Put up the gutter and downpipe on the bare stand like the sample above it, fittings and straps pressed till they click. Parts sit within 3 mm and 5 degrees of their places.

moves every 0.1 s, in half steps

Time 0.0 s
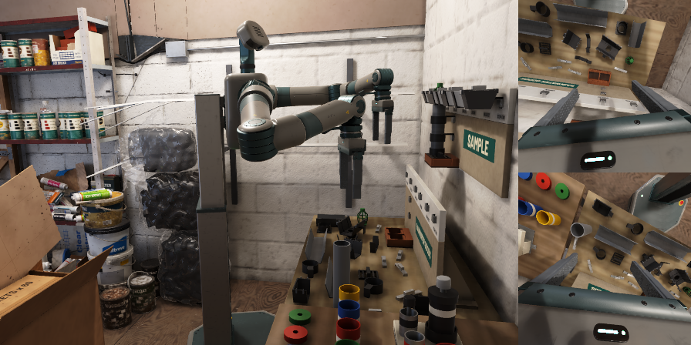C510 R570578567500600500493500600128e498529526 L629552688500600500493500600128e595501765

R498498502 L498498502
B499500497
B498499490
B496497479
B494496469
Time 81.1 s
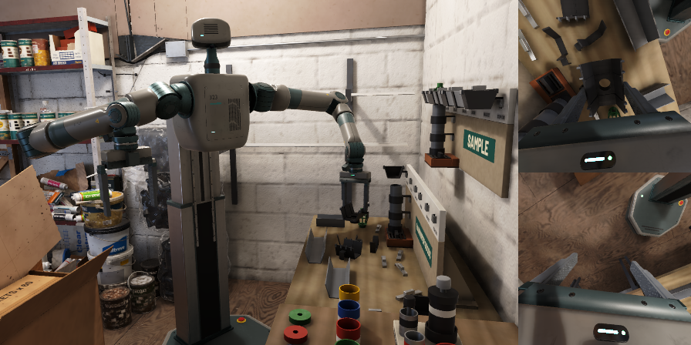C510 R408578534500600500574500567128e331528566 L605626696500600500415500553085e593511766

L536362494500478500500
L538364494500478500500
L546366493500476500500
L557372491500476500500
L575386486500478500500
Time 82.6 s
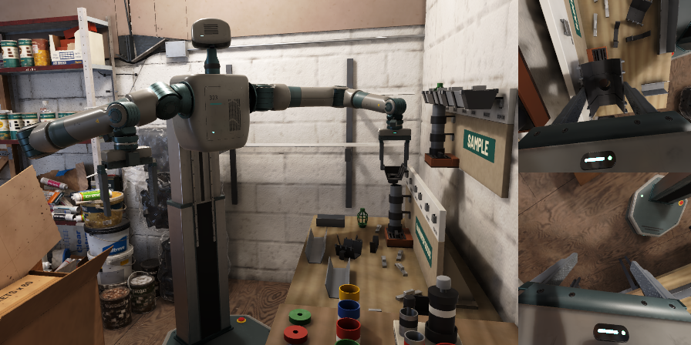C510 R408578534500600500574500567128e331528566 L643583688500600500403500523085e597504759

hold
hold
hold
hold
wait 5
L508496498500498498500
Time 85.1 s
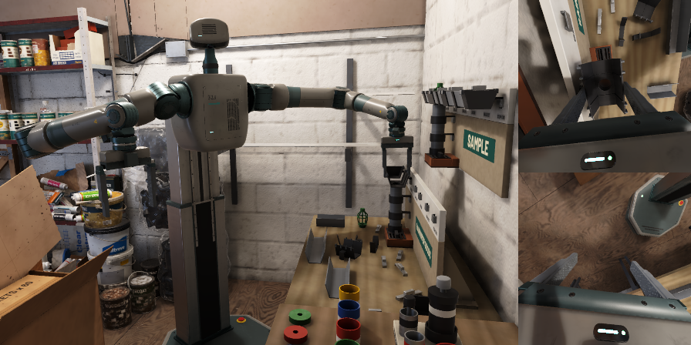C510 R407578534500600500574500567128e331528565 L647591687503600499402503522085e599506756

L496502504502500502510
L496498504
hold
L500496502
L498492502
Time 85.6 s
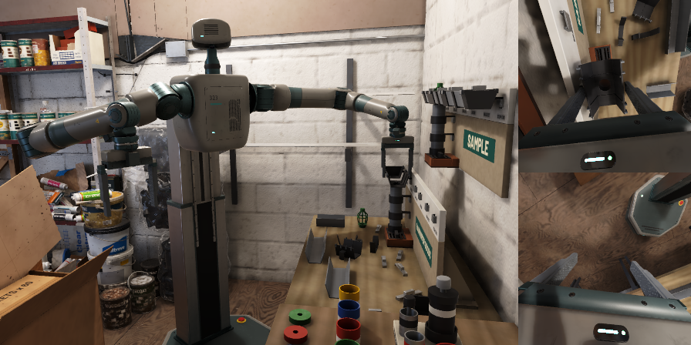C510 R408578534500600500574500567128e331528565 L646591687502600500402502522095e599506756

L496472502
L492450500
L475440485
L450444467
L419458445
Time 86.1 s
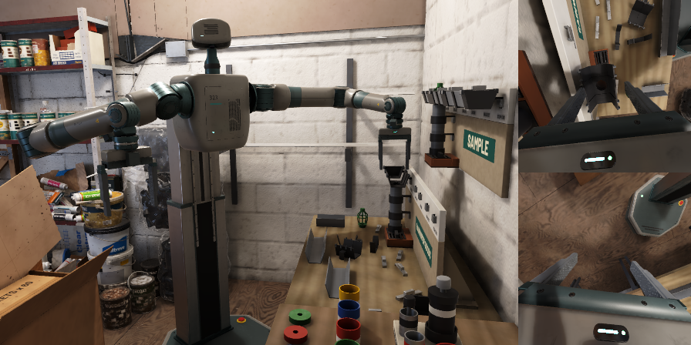C510 R408578534500600500574500567128e331528566 L641581684502600500402502522095e598504758

L398470432e511490483
L384482422e516490469
L378488419500500502500
L374492417
L374492417
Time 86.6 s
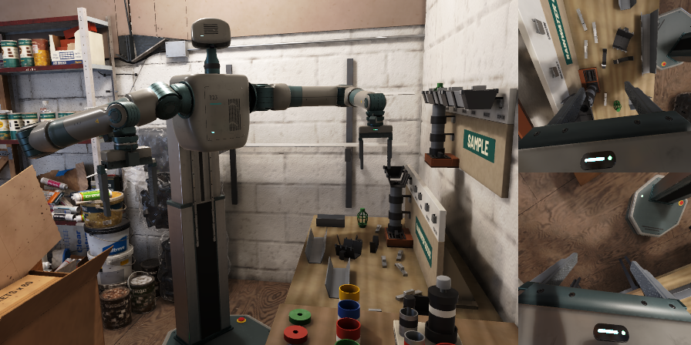C510 R408578534500600500574500567128e331528565 L615577666502600500402502522095e601503751

L374494417500502504500
L372494421e529500415
L372494425e527498407
L375494433e525494409
L392496454e516502425
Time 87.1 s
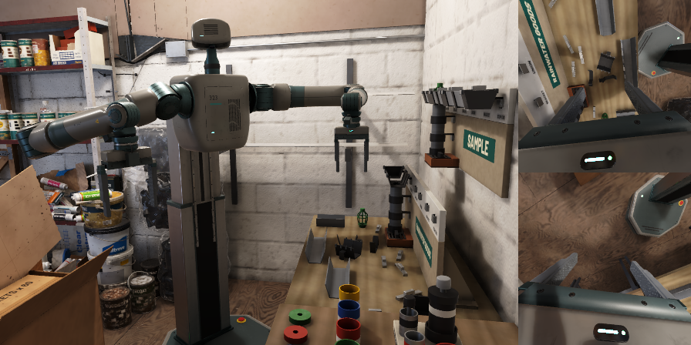C510 R408578534500600500574500567128e331528566 L587576649501600501403501523095e607503732

L417496475e511502449
L452496493
hold
hold
L500500502
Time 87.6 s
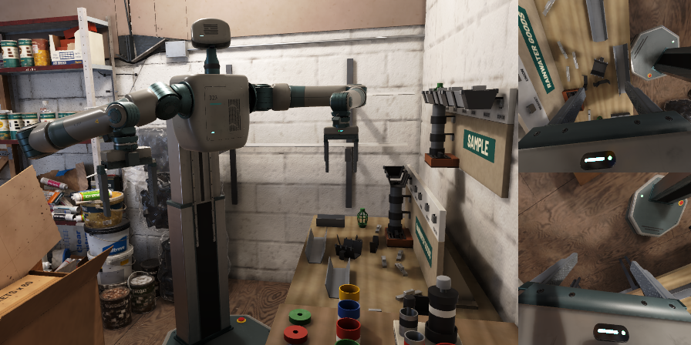C510 R408578534500600500574500567128e331528566 L578576647501600500403501523095e609503725

hold
hold
hold
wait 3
B501499503
B504495512
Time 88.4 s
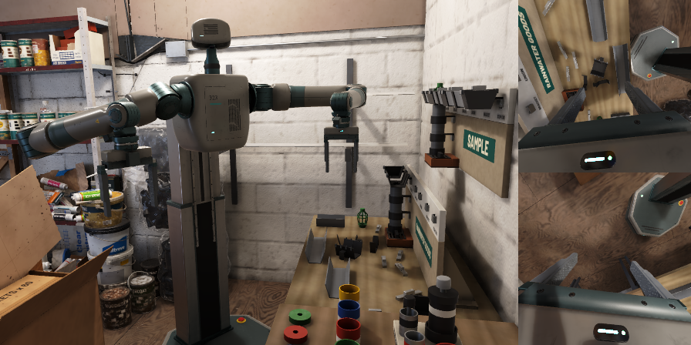C510 R408578534500600500574500567128e331528565 L579576647501600500402500522095e608503726

L500500502 B509489525
B515483539
B519478550
B523474560
B526471568
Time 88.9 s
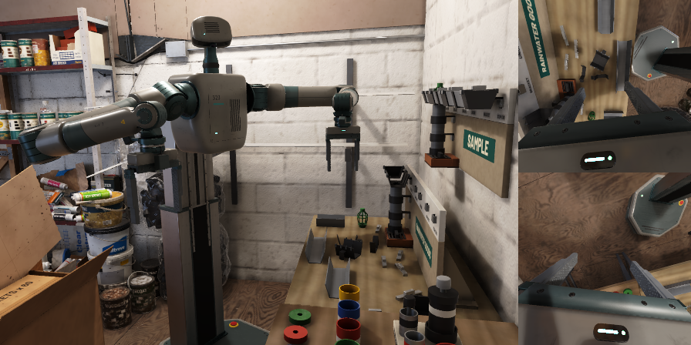C510 R434578514500600500561500579128e350528536 L582576656500600501400500504095e599503737

B528469573
B529468575
B529469575
B528470573
B526472568
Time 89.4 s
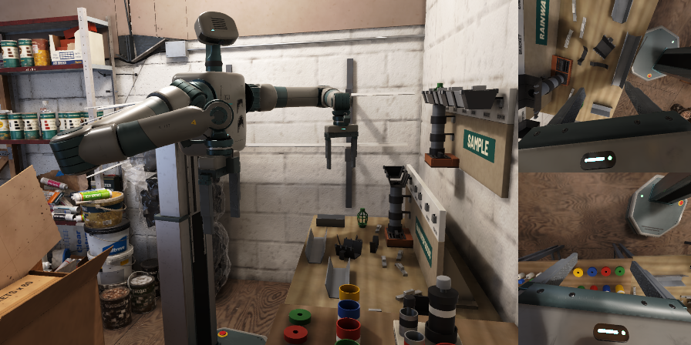C510 R480578495500600501537500593128e393528492 L583576672500600501403500477095e577503755

B523475561
B519479551
B514483539
B509488526
B504494513
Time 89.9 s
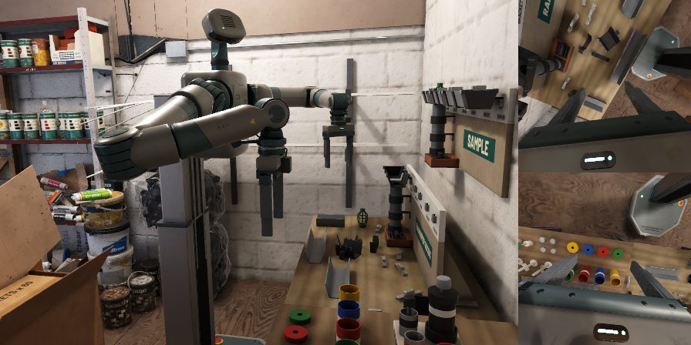C510 R507578490500600501522500598128e425528472 L582576680500600501407500462095e561503762

hold
hold
hold
hold
hold
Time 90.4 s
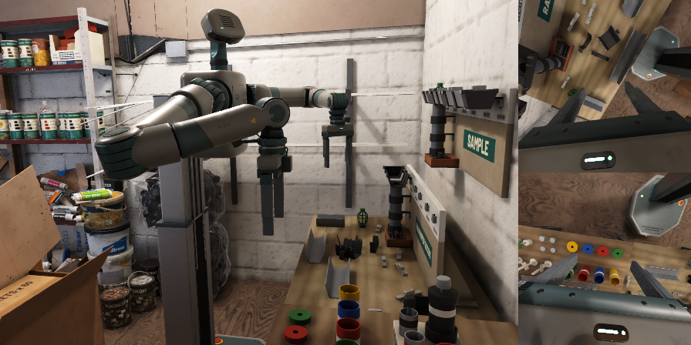C510 R507578490500600500522500598128e426528472 L582576681500600501407500462095e561503762

hold
hold
hold
hold
hold
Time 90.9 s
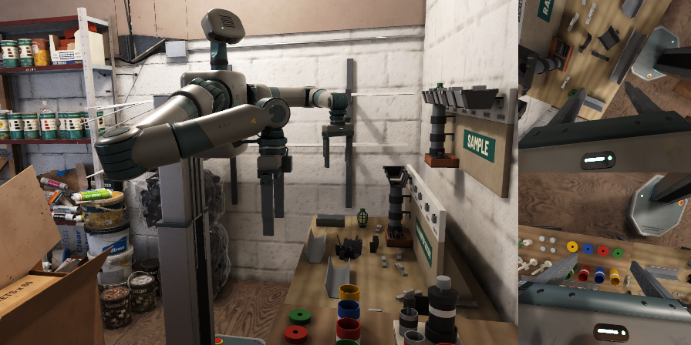C510 R507578490500600500522500598128e426528471 L582576681500600501407500462095e561503762

L499518520500494500500
L500540540500488500500
L500568568500478500500
L501586588500468500500
L501598598498460498500
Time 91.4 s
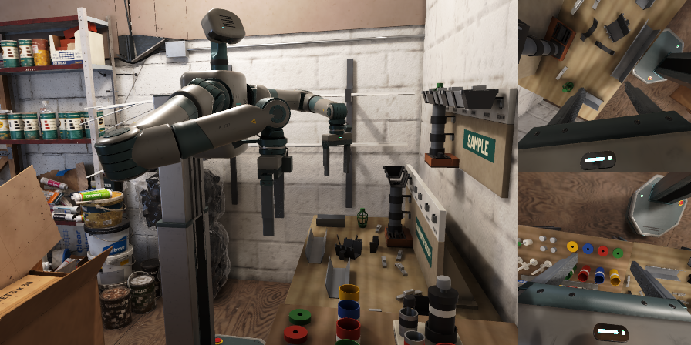C510 R507578490500600500522500598128e426528471 L582589693500600501414500448095e553507769

L500602602498454498500
L500602602500448498500
L503602600500446500500
L501604600500444500500
L503604600500446498500e459510524
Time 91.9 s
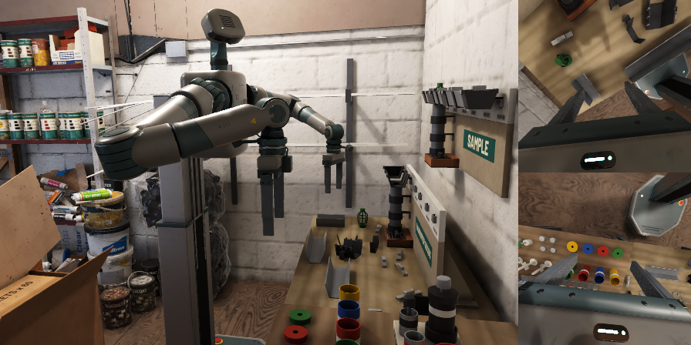C510 R507578490500600500522500598128e426528471 L583613715499600500442499418095e539513779

L500602602500448498500
L501602600500452498500
L501604594500456498500
L501604584500464498500
L501590560500476500500
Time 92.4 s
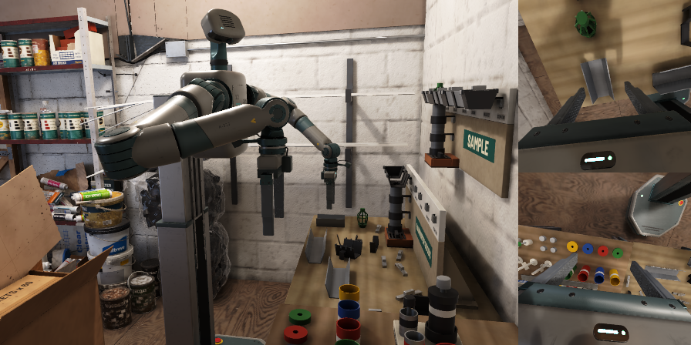C510 R507578490500600500522500598128e426528471 L583636736500600499473499404095e533517782

L500570536500486500500
L499540516
L498516506502498498500
hold
hold
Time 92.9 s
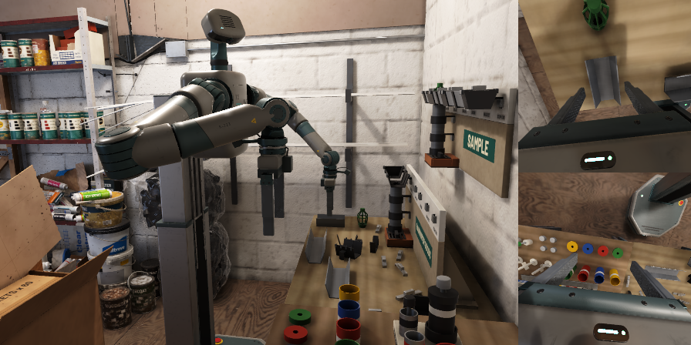C510 R507578490500600500522500598128e426528471 L584644739500600500477500403095e534520780

hold
L502514500
L504530500
L504540500500498500500
L502538500
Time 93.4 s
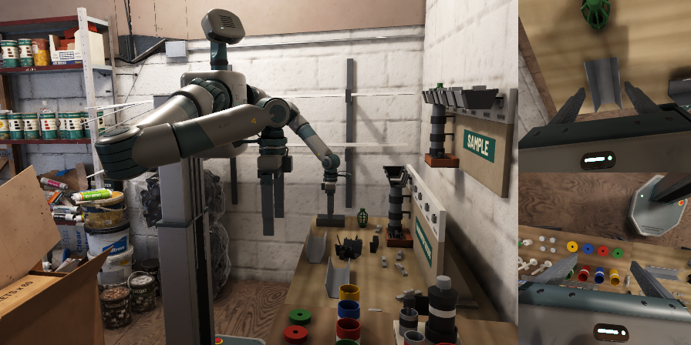C510 R507578490500600500522500598128e426528471 L584649739500600500478500402095e536523779

L500534500e517512487
L500528500
L500516500
hold
L498500500
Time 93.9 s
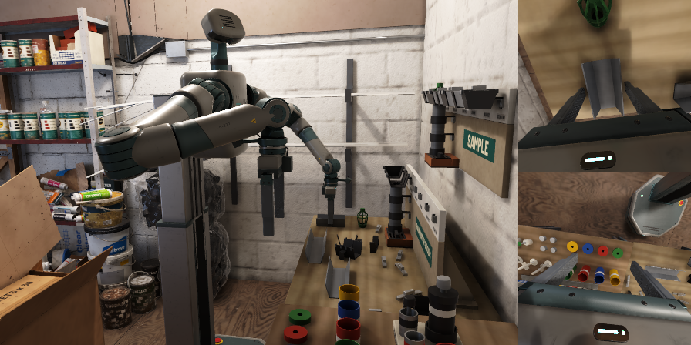C510 R507578490500600500522500598128e426528471 L585654739500600500478500402095e539525777

L498498500500500500475
hold
hold
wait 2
L498498500500500498494
hold
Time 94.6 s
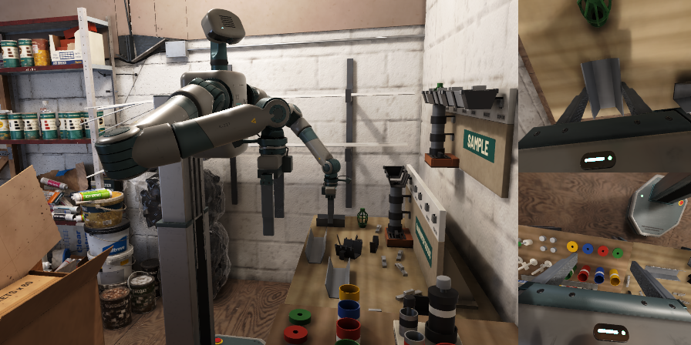C510 R507578490500600500522500598128e426528471 L585654739500600500478500402075e539525777

hold
hold
L502474500498502500500
L506446498500506500500
L521410489500516500500
